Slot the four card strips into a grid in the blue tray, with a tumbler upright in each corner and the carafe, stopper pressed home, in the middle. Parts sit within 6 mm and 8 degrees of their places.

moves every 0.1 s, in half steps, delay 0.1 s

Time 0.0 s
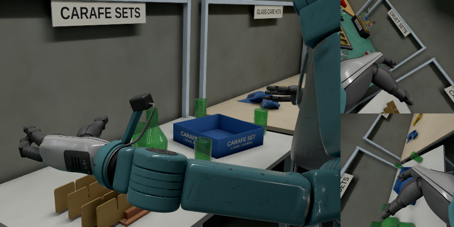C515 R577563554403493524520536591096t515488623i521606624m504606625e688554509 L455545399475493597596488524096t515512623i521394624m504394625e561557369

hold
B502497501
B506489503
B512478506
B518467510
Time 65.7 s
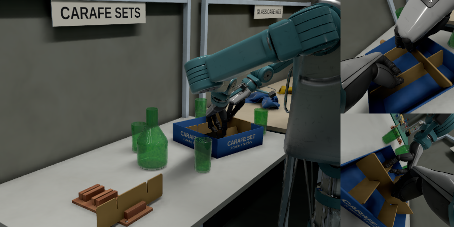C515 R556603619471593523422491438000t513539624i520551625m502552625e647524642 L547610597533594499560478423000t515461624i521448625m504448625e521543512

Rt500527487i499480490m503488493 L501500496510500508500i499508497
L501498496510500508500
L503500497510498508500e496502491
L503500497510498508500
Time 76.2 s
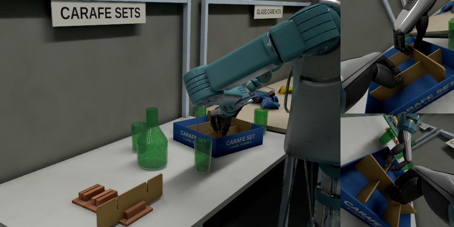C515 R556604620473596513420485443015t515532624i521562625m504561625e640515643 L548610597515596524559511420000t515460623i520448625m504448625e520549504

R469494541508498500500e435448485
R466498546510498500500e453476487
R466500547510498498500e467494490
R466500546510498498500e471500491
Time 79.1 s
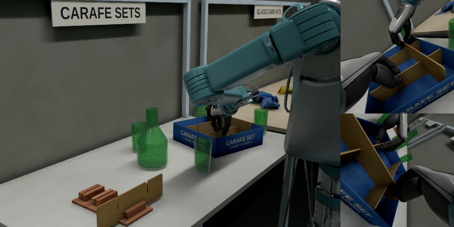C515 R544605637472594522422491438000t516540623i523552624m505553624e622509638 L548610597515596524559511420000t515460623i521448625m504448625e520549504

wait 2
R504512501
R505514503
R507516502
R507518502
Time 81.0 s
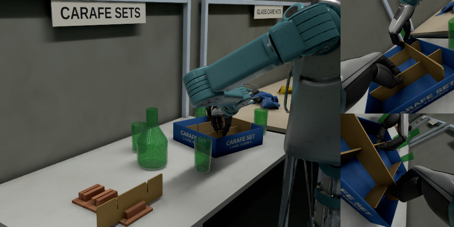C515 R545605637474593525421495438000t515540623i520552624m504553624e623508639 L548610597513596525559513420000t515460623i521448625m504448625e520549504

hold
R500500500501500498500
R500500500501502498500
R500502500501502498500
R500506502
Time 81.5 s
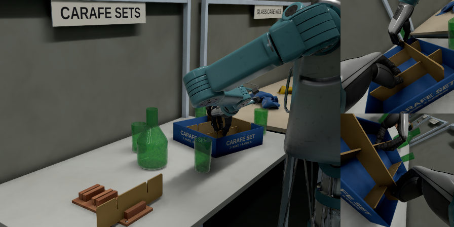C515 R545605637475593526421496439000t516540623i520552624m504552624e622507638 L548610597513596525559513420000t515460623i521448625m504448625e520549504

R500508500
R500508500
hold
hold
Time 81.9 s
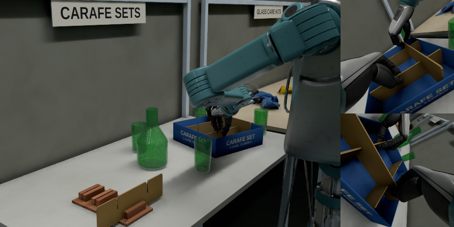C515 R545606637476594526421497439000t515540623i520552624m504552624e622508638 L548610597513596525559513420000t515460623i521448625m504448625e520549504

R500502500
Rt502523489
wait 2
Rt501512496i500491497m500496498
Rt501500500i500499500m500499500
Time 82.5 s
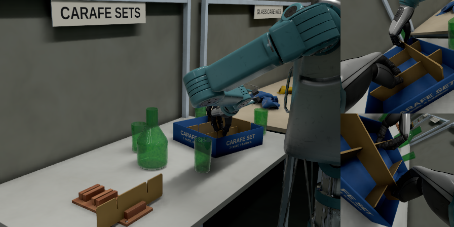C515 R545606637476594526421497439000t515539623i521553625m504553624e622508638 L548610597513596525559513420000t515460623i521448625m504448625e520549504

Rt500499500i500501500m500501500
Rt500499500i500502500m500502500
Rt500499499i500502499m500502499
Rt500498500i500503500m500503500
Rt500494500i500506500m500506500
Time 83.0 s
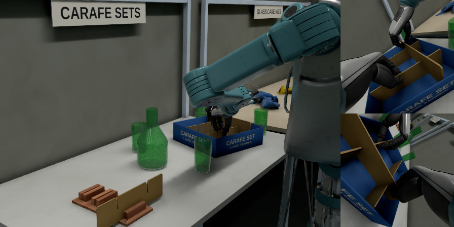C515 R545606637476594526421497439002t515538623i521555624m504555624e622508638 L548610597513596525559513420000t515460623i521448625m504448625e520549504

Rt500495501i500507501m500506501
Ri500505501
hold
R504494493
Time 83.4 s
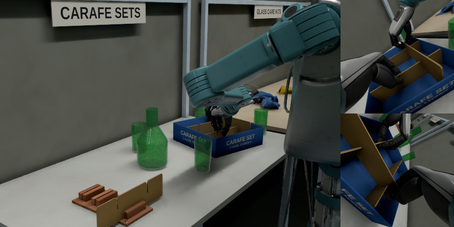C515 R545606637476594526421497439014t515533624i521562625m504561625e622508638 L548610597513596525559513420000t515460623i521448625m504448625e520549504

R512484483499500502500
R519480470i501500500
R527488460497502503500
R532496453
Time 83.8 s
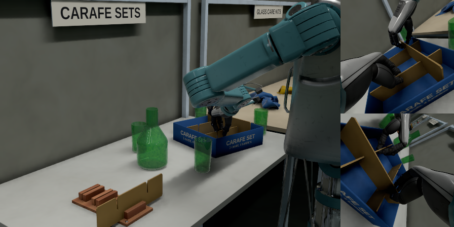C515 R548603632475593525421495439014t515532624i521562626m504561625e626507640 L548610597513596525559513420000t515460623i521448625m504448625e520549504

R535502450497500503500 Lt501475489m500507496
R530502455497500503500
R524506463
R515506476
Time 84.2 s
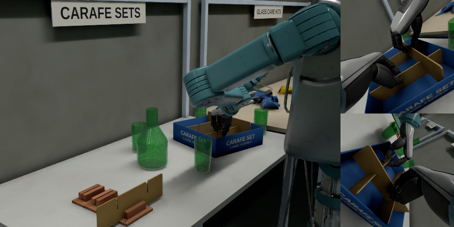C515 R555603622473593524420492440014t515532624i521562626m504561625e637512643 L548610597513596525559513420000t515460623i520448625m504448625e520549504

R508504490
hold
hold
R498500499501500498500t500502501i500496500m500498501
R498500499503500495500t500504501i500494500m500496501
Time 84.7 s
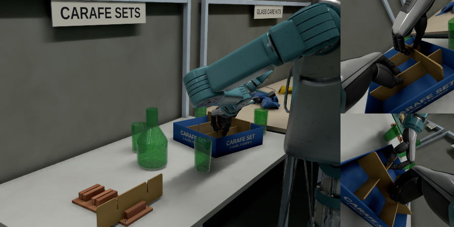C515 R556604620473594523420492440014t515532624i521562626m504561625e640514643 L548610597513596525559513420000t515460624i520448625m503448625e520549504

R500500498503500495500t500504500i500494500m500495500
Rt500506500i500494500m500494500
R500502500502500501500t500506500i500494500m500494500
R500504500503500503500t500505500i500494500m500494500
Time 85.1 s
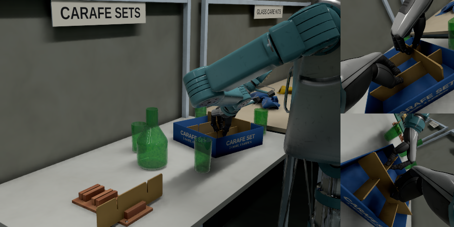C515 R556604620476594525420496440003t515537625i522555626m504555626e638513643 L548610597513596525559513420000t515460624i520448625m503448625e520549504

R500504498505500503500t500504498i499497498m500499499
R500506498505500503500t502514494i499491495m500497497
Rt503525488i498485492m501494495
Rt504528486i498482491m501492495
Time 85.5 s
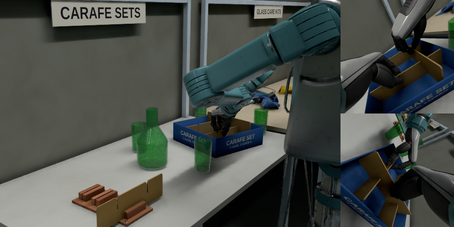C515 R556604620474592528420496440000t515539624i521552625m504553625e640516643 L548610597513596525559513420000t515460624i520448625m503448625e520549504

Rt504527487
Rm500491496
R500502500502500501500
R503506497505500503500i497482491
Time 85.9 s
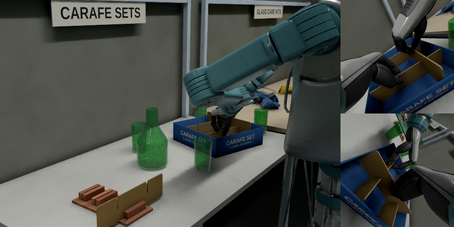C515 R556605620473592528420495440000t515540624i522552625m505553624e640516643 L548610597513596525559513420000t515460624i520448625m503448625e520549504

R503510497508500506500
R504514499
R504516499
R504518499
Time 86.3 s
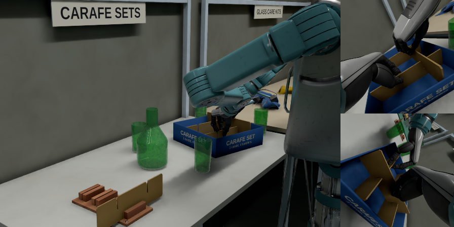C515 R556605620470590532421495440000t515540624i522552625m504553625e643520643 L548610597513596525559513420000t515460624i520448625m503448625e520549504

R504520499
R502518500
R502520500
R502522500
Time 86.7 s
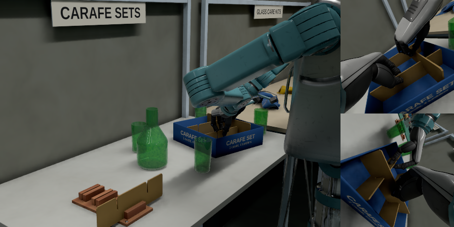C515 R557607620470590532420495440000t515540624i522552625m504553625e643522643 L548610597513596525559513420000t515460624i520448625m503448625e520549504

R504522501
R502516501
R502518501
R502522501
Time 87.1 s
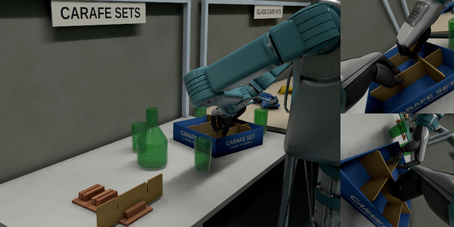C515 R557609620470590532421495439000t515540624i522552625m504553625e643524642 L548610597513596525559513420000t515460623i520448625m503448625e520549504

R502524501
R502526501
R505530503
hold
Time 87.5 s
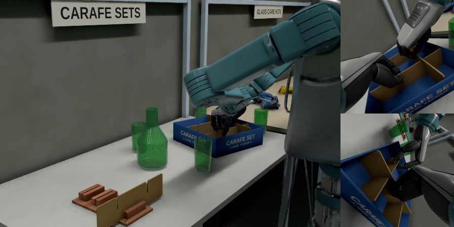C515 R557609619469590532421494439000t514540624i522551625m504552624e643525642 L548610597513596525559513420000t515460623i521448625m503448625e520549504

R500500502500500498500 L499502502
hold
hold
hold
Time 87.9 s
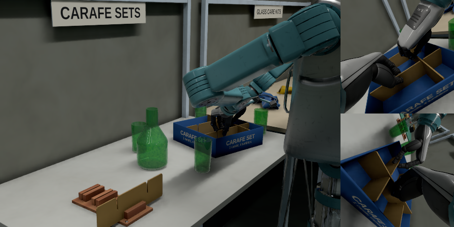C515 R557610620470590532421495439000t515540624i522552625m504553625e643525642 L548610597513596525559513420000t515460624i520448625m503448625e520549504

R498498500 L498504500
hold
L500500500
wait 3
L500500500
Rt502527487
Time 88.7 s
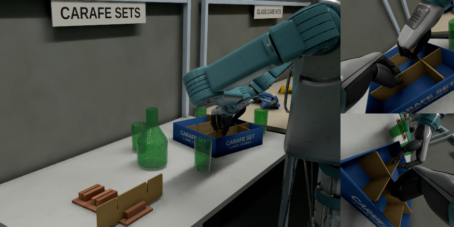C515 R557610620470590532421495439000t515540624i522552625m504553625e643524642 L548610597513596525559513420000t515460624i520448625m503448625e520549504

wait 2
Lt500482493i499516493m501505498
R500504502495500497500 Lt500495498i500505498m500501499
R501508504490502494500 Lt500501500i500499500m500499500
R501510504 Lt500501500i500499500m500499500
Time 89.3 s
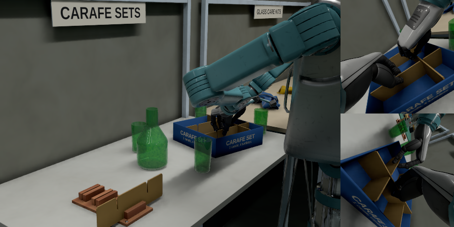C515 R557610620471591530421494440000t515540624i522552625m504553625e643524642 L548610597513596525559513420000t515461624i521447626m503447625e520549504

R502512501496500499500 Lt500502500i499498500m500498500
R504512499 Lt500502500i500498500m500498500
R502514501 Lt500506500i500491500m500493500
R502518501 Lt500506500i500493500m500493500
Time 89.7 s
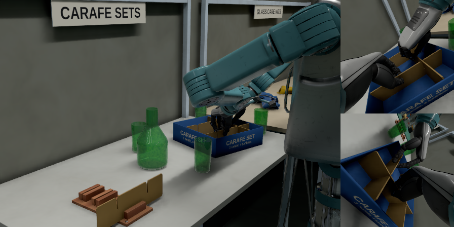C515 R557611620471592528420493440000t514540623i522552625m504552625e642524642 L548610597513596525559513420004t515463624i520445626m503445625e520549504

R504520501 Lt500504500
hold
Rt505527487m501492496 Lm501499500
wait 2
R504512501t503519492i498487494m500494497 L499484502
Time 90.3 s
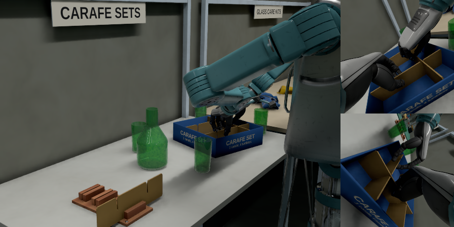C515 R557611620471591528420493440000t514540623i522552625m504552624e642525642 L548610597513596525559513420015t515468624i520438626m504438625e520549504

R504504501t501506498i499496498m500498499 L499468502
R502500501t500499500i500501500m500501500 L499460502
R502498500t500499500i500501500m500501500 L500464500
R502498500t499498500i500501500m500502500 L500476500
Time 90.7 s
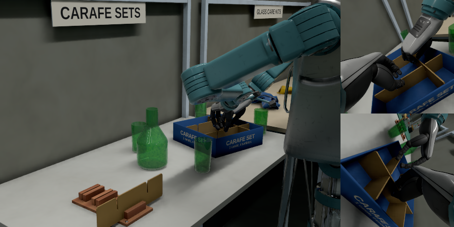C515 R557611620472592528420494440000t515539624i522554625m504554625e642523642 L548603597513596525559513420015t515468624i520438626m504438625e518546504

Rt500498500i500502500m500502500
Rt500494500i500507500m500507500
Rt500494500i499508500
Ri499506500
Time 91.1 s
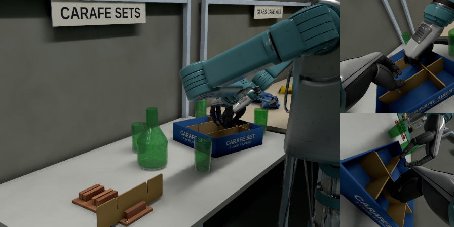C515 R557611620472592528420494440005t514536624i522556625m504557625e642523642 L548601597513596525559513420015t515468624i520438626m504438625e518546504

L500500500
Rm500501500 L495490503
L487476507498498500500
L463478517497498503500e490470511
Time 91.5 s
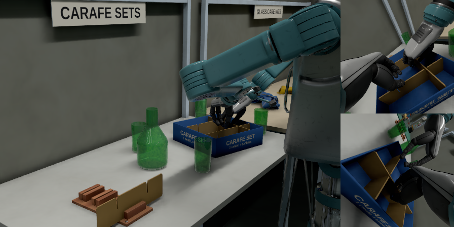C515 R557611620472592528420494440015t514532624i521562625m504562625e642523642 L548601597513596525559513420015t515468624i520438626m504438625e517545504

L437490530495498503500e491468515
L418500537495496503500e496472516
L413502538494496501500
L416502537495498503500
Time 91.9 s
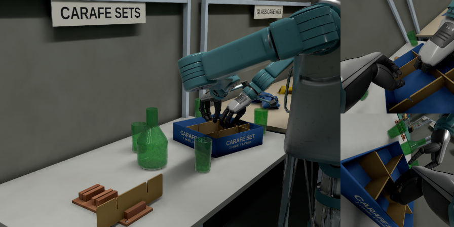C515 R557611620472592528420494440015t514531624i521562625m504562625e642523642 L536598603511597522560511421015t515468624i520438626m504438625e516539507

L426504535495498503500
L448512523
L474522513499498502500
L493520504499498502500
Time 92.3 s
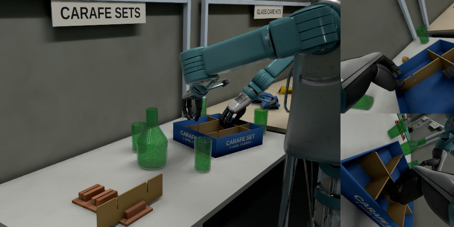C515 R557611620472592528420494440015t514531624i521562625m504562625e642523642 L520599609509598518561509421015t515468624i520438626m504438625e517536511

L500510500
hold
hold
L498512500
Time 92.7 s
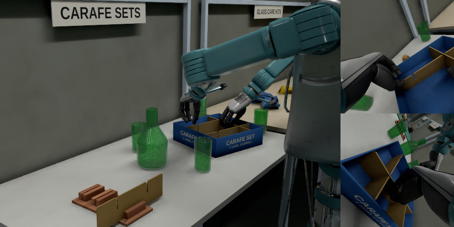C515 R557611620472592528420494440015t514531624i521562625m504562625e642523642 L519602610508598517562509422015t515468624i520438626m504438625e518538512

L500522500
L500526500500500498500
L500526500e506506507
L500524500
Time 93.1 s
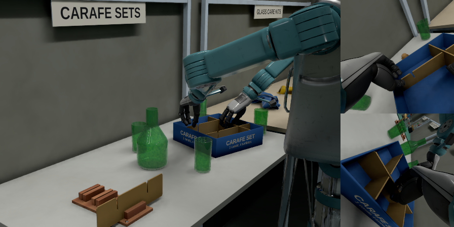C515 R557611620472592528420494440015t514531624i521562625m504562625e642523642 L519606610509598517562509422015t515468624i520438626m504438625e520540512

L500520502
L500512500
L500504500
hold
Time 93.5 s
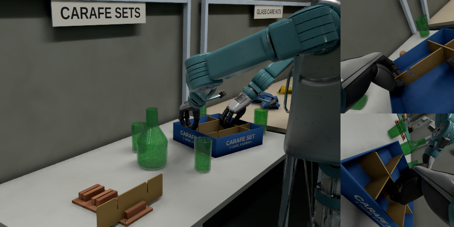C515 R557611620472592528420494440015t514531624i521562625m504562625e642523642 L519610610509598517562508422015t515468624i520438626m504438625e521541513

L500500500
Lt500498500i501504499m500502500
Lt500496500i501506499m500505500
Li501506500
Lt500497500i500504500m500505500
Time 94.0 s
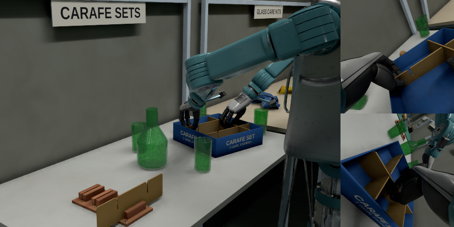C515 R557611620472592528420494440015t514531624i521562625m504562625e642523642 L519610610509598517562508422008t515465624i521443625m504442625e521541513

Lt500497500i500504500m500505500
Lt500497500i500505500m500505500
Lt500497500i500505500m500505500
Lt500496500
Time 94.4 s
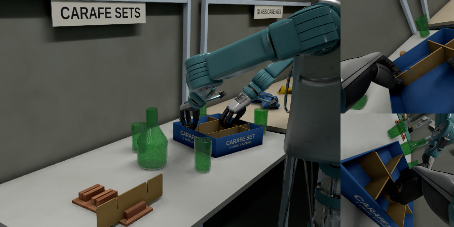C515 R557611620472592528420494440015t514531624i521562625m504562625e642523642 L519610610509598517562508422001t515463624i522447626m504447625e521541513

Lt500497499i499502499m500501499
Lt501492497i499504498m500501498
Lt501488496i499506497m500503498
Lt501489496
L499500502500502502500i499507497m500504498
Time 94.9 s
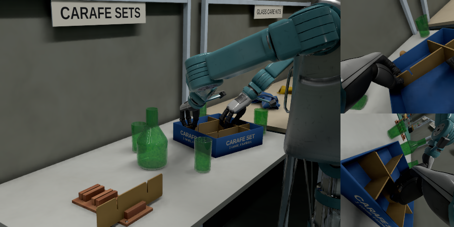C515 R557611620472592528420494440015t514531624i521562625m504562625e642523642 L519610610509598517562508422000t515461624i521448625m504447625e521541513

hold
L499500504500502500500
L499500502500502500500
hold
